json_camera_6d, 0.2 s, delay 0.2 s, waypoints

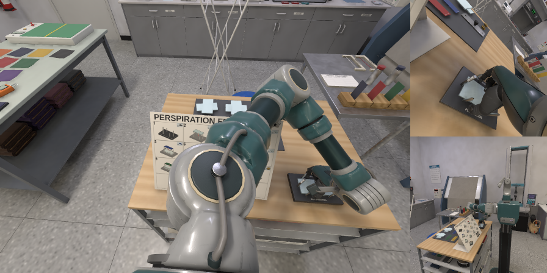R 392 181 638, 7 62 78, 8 -78 62, 44, tips 15 6 124, 15 86 126, 6 43 70, -10 41 61, -22 40 55. Base. Head -86 50. Camera 640, 0 -64 -77
{"arm": {"position": [0.392, 0.181, 0.638], "rotation": [-0.995, -0.018, 0.101, 0.077, -0.784, 0.616], "gripper": 0.044, "thumb": [0.015, 0.006, 0.124], "index": [0.015, 0.086, 0.126], "middle": [0.006, 0.043, 0.070], "ring": [-0.010, 0.041, 0.061], "little": [-0.022, 0.040, 0.055]}, "base": [0.000, 0.000, 0.000], "head": [-1.498, 0.874]}

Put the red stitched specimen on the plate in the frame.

{"arm": {"position": [0.404, 0.153, 0.604], "rotation": [-0.995, -0.019, 0.100, 0.077, -0.785, 0.614], "gripper": 0.044, "thumb": [0.015, 0.007, 0.124], "index": [0.015, 0.086, 0.126], "middle": [0.006, 0.043, 0.073], "ring": [-0.010, 0.041, 0.065], "little": [-0.021, 0.040, 0.058]}, "base": [-0.001, 0.001, 0.000], "head": [-1.496, 0.874]}
